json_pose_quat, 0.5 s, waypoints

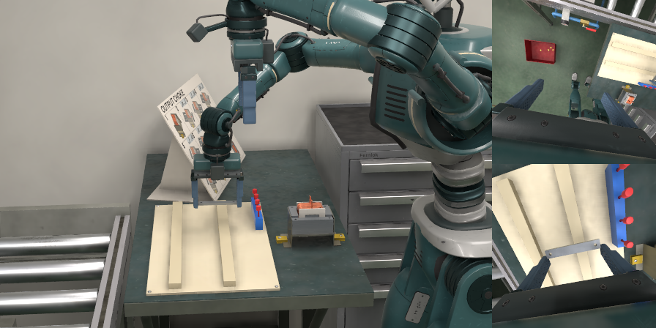R 472 -292 70, 1 -7 -100, -100 1 -1, 95. L 430 234 442, 0 0 -100, 0 -100 0, 110. Base. Camera 515 1585 788, -6 -95 -31, -100 6 -1
{"right": {"position": [0.472, -0.292, 0.070], "rotation": [0.021, 0.702, -0.712, 0.027], "gripper": 0.095}, "left": {"position": [0.430, 0.234, 0.442], "rotation": [0.000, 1.000, 0.001, -0.001], "gripper": 0.110}, "base": [0.000, 0.000, 0.000]}

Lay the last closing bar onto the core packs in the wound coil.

{"right": {"position": [0.336, -0.156, 0.092], "rotation": [0.024, 0.693, -0.720, 0.026], "gripper": 0.085}}
